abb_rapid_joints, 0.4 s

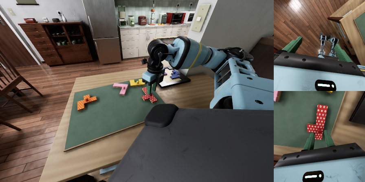R joints 122 94 -77 132 -83 98 -130, 345 -419 63, 0 0 -100, -20 -98 0, 33. L joints 157 53 -75 116 -51 115 -105, 361 246 287, 0 0 -100, 0 -100 0, 110. Torso joints 285. Base. Head -55 42. Camera 199 -69 392, 43 -61 -67, -82 -57 0
T_ROB_R: MoveAbsJ [122.4,94.0,-77.2,132.2,-82.6,97.7,-129.8], vmax, fine, tool0;
T_ROB_R: g_MoveTo 32.7;
T_ROB_L: MoveAbsJ [157.2,53.0,-74.9,116.0,-50.9,115.3,-105.0], vmax, fine, tool0;
T_ROB_L: g_MoveTo 110.0;
Set_torso [284.6];
Set_base [0.0,0.0,0.0];
Set_head [-55.1,41.9];

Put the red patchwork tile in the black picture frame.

T_ROB_R: MoveAbsJ [121.7,94.1,-77.6,132.0,-83.2,96.8,-130.1], vmax, fine, tool0;
T_ROB_R: g_MoveTo 27.7;
Set_base [-0.1,-0.1,0.0];
